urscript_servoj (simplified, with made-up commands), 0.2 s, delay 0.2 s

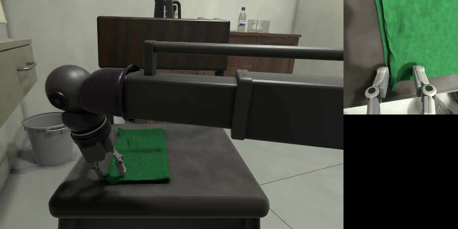R joints -50 128 128 -18 -98 70, 554 504 489, 15 -31 -94, -38 -89 23, 30. Torso joints 173. Camera 135 590 755, 84 -44 -32, -46 -89 3
servoj([-0.8712, 0.128, 0.128, -0.3197, -1.7085, 1.2247])
rq_move(147)
set_torso([0.173])

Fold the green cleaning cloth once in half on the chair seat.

servoj([-0.8826, 0.110, 0.110, -0.3175, -1.4909, 1.2772])
set_torso([0.174])
